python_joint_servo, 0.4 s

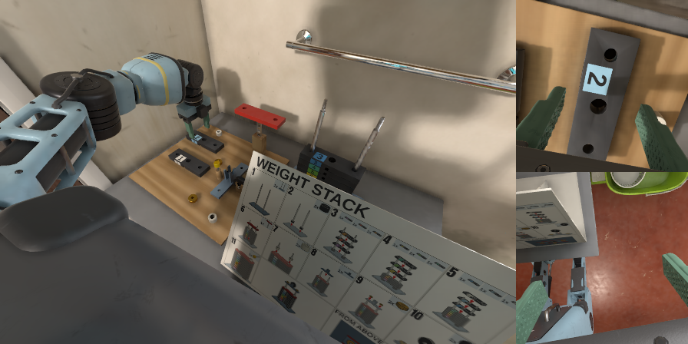R joints 148 67 -75 130 -48 114 -106, 279 -292 367, -1 0 -100, 0 -100 0, 110. L joints 114 43 -107 42 99 -77 -99, 623 516 68, 1 8 -100, 99 -13 0, 68. Torso joints 428. Base. Head 27 48. Camera 172 36 515, 60 30 -74, 45 -89 0
right.servo_j([2.576, 1.177, -1.312, 2.268, -0.829, 1.985, -1.855])
right.gripper.move(0.110)
left.servo_j([1.990, 0.751, -1.873, 0.733, 1.720, -1.349, -1.727])
left.gripper.move(0.068)
torso.move(0.428)
base.move(0.000, 0.000, 0.000)
head.move(0.471, 0.838)

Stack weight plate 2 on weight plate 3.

right.servo_j([2.578, 1.177, -1.310, 2.267, -0.827, 1.986, -1.854])
left.servo_j([1.900, 0.722, -1.849, 0.681, 1.715, -1.284, -1.740])
